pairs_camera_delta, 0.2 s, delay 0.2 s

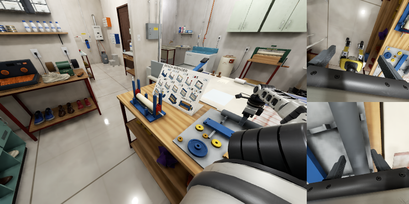R 547 116 625, 0 83 56, 77 -36 53, 66. L -245 -132 128, 0 82 57, 77 -36 53, 110. Base. Head -40 34. Camera 495, 0 -83 -56

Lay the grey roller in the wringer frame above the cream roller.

R: position x=+0 y=+0 z=+0 rotation rx=-0.5 ry=+0.0 rz=+0.0 grip=-8
